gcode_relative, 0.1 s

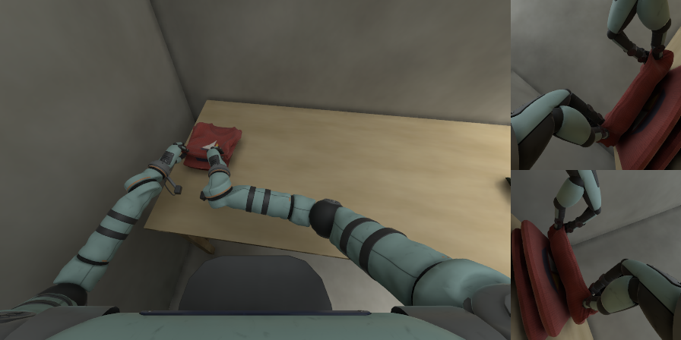R 518 132 87, 71 -10 -70, 67 41 62, 0, tips 13 31 105, 18 44 106, 3 43 108. L 535 263 86, 71 -10 -70, -65 30 -70, 0, tips 13 -30 105, 18 -43 106, 4 -43 106. Base. Head 0 50. Camera 121 1 579, 56 0 -83, 0 -100 0

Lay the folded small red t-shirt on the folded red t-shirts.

T1 G91 G1 X-2.9 Y0.2 Z-2.0 A0.0 B-0.2 C0.0 S0.0
T2 G91 G1 X-3.0 Y0.0 Z-2.5 A0.0 B-0.2 C0.0 S0.0
